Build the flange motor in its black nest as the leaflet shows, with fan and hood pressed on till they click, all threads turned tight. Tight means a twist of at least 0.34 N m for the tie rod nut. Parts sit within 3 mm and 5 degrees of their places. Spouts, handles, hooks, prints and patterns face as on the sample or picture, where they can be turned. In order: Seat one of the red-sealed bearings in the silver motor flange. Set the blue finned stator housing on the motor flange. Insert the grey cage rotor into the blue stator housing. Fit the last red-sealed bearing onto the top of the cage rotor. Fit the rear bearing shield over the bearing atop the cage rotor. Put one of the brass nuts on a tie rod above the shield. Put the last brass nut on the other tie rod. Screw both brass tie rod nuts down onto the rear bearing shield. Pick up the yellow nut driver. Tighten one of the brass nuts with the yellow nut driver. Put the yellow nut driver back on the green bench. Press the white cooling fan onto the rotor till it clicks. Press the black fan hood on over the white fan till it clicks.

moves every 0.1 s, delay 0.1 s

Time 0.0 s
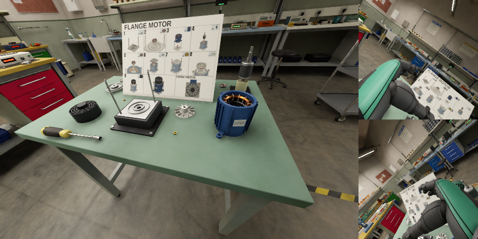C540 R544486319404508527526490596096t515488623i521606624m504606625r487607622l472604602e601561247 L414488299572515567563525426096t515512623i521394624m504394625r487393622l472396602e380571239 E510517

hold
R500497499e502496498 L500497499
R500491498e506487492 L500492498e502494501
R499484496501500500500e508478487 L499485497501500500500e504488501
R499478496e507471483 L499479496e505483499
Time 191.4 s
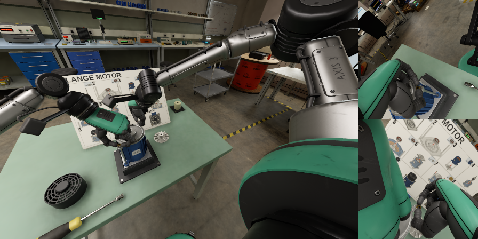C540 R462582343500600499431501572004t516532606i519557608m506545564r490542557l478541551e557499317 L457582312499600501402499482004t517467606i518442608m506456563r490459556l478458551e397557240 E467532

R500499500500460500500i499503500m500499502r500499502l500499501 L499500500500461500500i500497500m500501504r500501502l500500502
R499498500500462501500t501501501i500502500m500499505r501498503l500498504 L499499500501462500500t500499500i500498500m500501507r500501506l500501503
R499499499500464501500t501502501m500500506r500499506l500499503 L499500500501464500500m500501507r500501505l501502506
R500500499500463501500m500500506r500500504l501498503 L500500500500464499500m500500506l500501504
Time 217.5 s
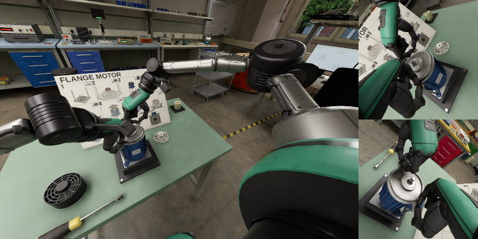C540 R462582343501600500406501466000t517535606i519555608m507544569r491540562l479539556e558514324 L456582313498600500476499403000t517465606i519444608m506456569r490460561l479461556e389548232 E467532

R501502500501548500500t501507497m500500497r499500497l501501498 L502502500500549499500t501494497m500500497l500499498
R500502500500540500500 L502501499500541499500t501493497i501507497m500500497r500499497l501499498
R500502499500532500500m500500497r500501497l500500498 L501501499499532499500m500500497l500499498
R501502500500527500500e476458477 L501501499499527499500
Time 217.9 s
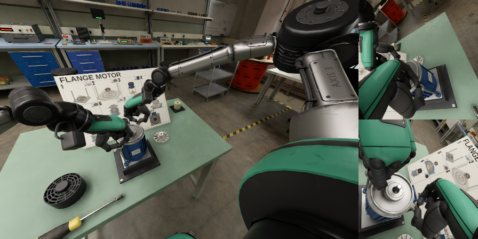C540 R462582344500600499403500524000t517535606i519555608m507544566r490540559l479540553e557497316 L456582312499600500426499433000t517465606i519444608m506456566r491459558l479460553e389550231 E467532

R501502500501525499500i501494496m500500497r500501498l500500498e482473484 L501501499500525500500t502493496m500499498r499499498l500499498
R501502499501526499500e491489493 L502501499500526500500
R501502499500529499500e495498499 L502502499499529500500
R501502500500532499500m500501499r499501499l500501499e494503503 L502501499499532500500m500499499r500498499l500499499
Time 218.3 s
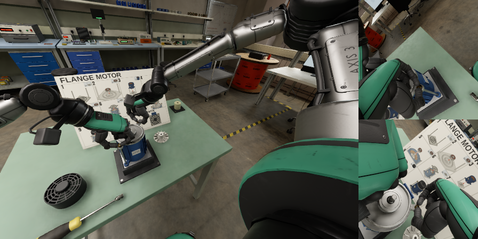C540 R462582344500600499416501554000t517535606i519555608m507544563r490541557l479540552e553490312 L457583313499600501408499460000t517465606i519445608m506456564r490459557l479459551e391551235 E467532

R500501500501533500500t501506498i501494497r500501499e492507506 L501501498499534500500t502493497i501505497r500499499
R500501500501524500500t500503499i500497499e495508507 L501501499500524499500t501497499i501502499
R499501500501510500500t500499500i500501500m500499501r500499501l500499501e499508506 L501501499t500501500i500499500m500501501r500501501l500501501
R499501500501501500500r500499501e503509506 L501501499500501500500r500501501
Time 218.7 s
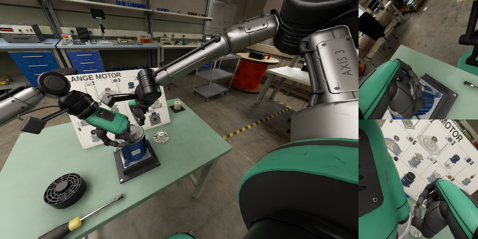C540 R462582344500600499442501582000t517535606i519555608m507544563r490542556l478541551e552493315 L457583312499600501400499497001t517466606i519445608m506455563r490458556l478458551e397551242 E467532

R499501500500497500500t500498500i499502500e506509506 L501501499499498500500t500502500i499498500
R499501500500485500500t500497500i499503500e516518509 L500500500500486500500t500503500i499497500
R499501500500470500500e525524510 L500500501500471500500
R500501499499462500500i500502500 L499500501500462500500i500497500m500500501r500500501
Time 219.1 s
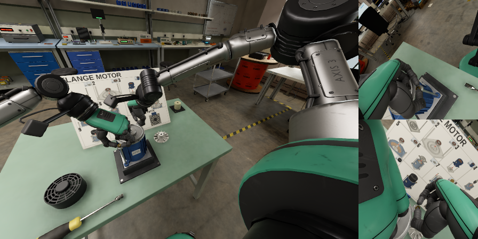C540 R462582343501600499431501572004t517532606i518558608m507544564r490541557l478540552e555497317 L457583312499600500401499483004t517468606i518442608m506456564r490459557l478459552e396551240 E467532

R500498499500461501500t501500500i500502500m500500502r500500502l501500502 L499499500501461500500t500499500m500501505r500501502l500500502e485493478
R500499499500463501500t501502501i500502500m500500506r500500504l501498503 L499500499501463500500i500498500m500501507r500501506l501502505
R499500500500464501500l501499505 L499499500500464500500t500498500m500500506
R499501500500461500500m499500506r500501504 L499501501500462500500m500500504e497504493
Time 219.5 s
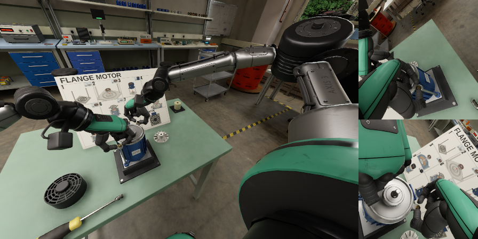C540 R462582344501600500402501519004t518533606i518560608m507543568r490541561l479539555e564510322 L457583312499600500430499429005t517468606i518440607m506457570r490460562l478461556e389549231 E467532

R500500500500458500500m499500505r500500504l500500502 L499501501500459500500i499499500r500500502l500500502
R500500500499455501500r500500502l500500502 L499502500500455500500r500500502
R500500500499450501500r500500502e472516510 L499502500500450500500i499498501
R499500499500445501500r500500502l500500502 L499502500500446500500i499498502
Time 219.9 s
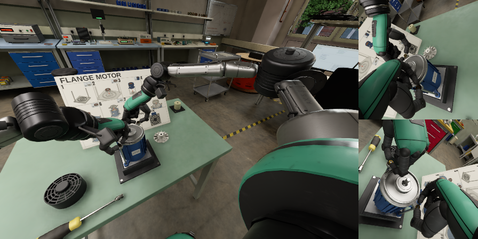C540 R462582343501600500410501456004t518533607i518561608m506543573r490541564l479539558e558521326 L456583312499600500486500401003t517467606i518440606m506457572r490460564l478461558e389550232 E467532

R499499499500443501500m500500501e450507506 L498502500500443500500e522495534
R499501499499450500500e450501501 L499501499499449501500i499497503
R500501499500470500500 L499501499499470501500
L500501499499490501500
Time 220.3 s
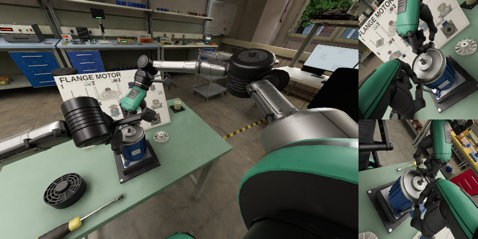C540 R462582343499600499456499410003t518533607i518560607m506543574r490541566l478539559e541522327 L456582312500600501550501413004t517467606i518439608m506457572r490460564l478461558e398549243 E467532

R501500499i499502501
hold
hold
R500500499500499499500t500505500i500496501 L501501500500499500500t501495500i501506499m500500502r500500502l501500502
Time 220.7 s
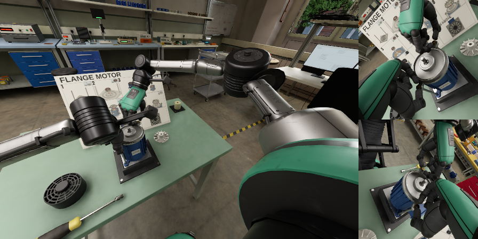C540 R462582343500600500457500410003t518533607i518560607m506543574r490541566l478539559e540522327 L456582312499600501551501414005t517467606i518438609m506457572r490460564l478461558e398548244 E467532

L501501500500498500500
L500501500499500500500i501506499
R500501500501501500500t500498499i501495500 L500501500499502500500t500503500i501506500
R500501500501502500500i501495499 Lt500502499i500502499
